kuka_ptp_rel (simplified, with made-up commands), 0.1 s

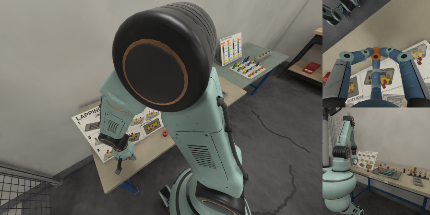R joints -33 17 131 -8 25 12, 288 198 77, 1 2 -100, 89 46 1, 14, tips 0 -15 146, 12 7 146, -13 8 146. Torso joints 287. Base. Camera 35 166 694, 53 -37 -77, -57 -82 0

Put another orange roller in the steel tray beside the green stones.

PTP_REL {A1 3.07, A2 -1.06, A3 1.80, A4 -0.32, A5 -0.84, A6 -3.10}
GRIP(0.1)
